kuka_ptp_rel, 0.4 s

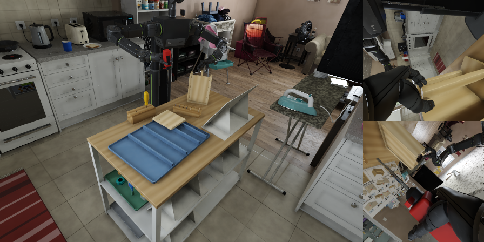R joints 88 91 -107 115 27 27 -38, 515 -301 1174, 99 17 -1, -17 99 0, 30, tips 12 -1 106, 22 45 100, 4 38 100, -12 39 99, -24 48 90. L joints 51 52 -67 111 112 -48 -121, 448 55 1028, 51 -57 -64, 75 66 1, 36, tips 13 -15 105, 19 -64 105, 6 -64 105, -9 -34 54, -18 -33 48. Torso joints 829. Base. Camera 1633 -1054 1646, -64 51 -57, 58 81 7

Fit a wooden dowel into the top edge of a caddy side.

R: PTP_REL {A1 -0.02, A2 -0.16, A3 -0.02, A4 -0.23, A5 0.05, A6 0.08, A7 0.01}
R: GRIP(15.3)
L: PTP_REL {A1 -0.11, A2 4.68, A3 2.19, A4 4.50, A5 2.07, A6 -0.93, A7 0.89}
L: GRIP(36.0)
L: SET_ring({ring_x 0.1, ring_y 0.1, ring_z 1.3})
L: SET_little({little_x -0.6, little_y 0.0, little_z 1.0})
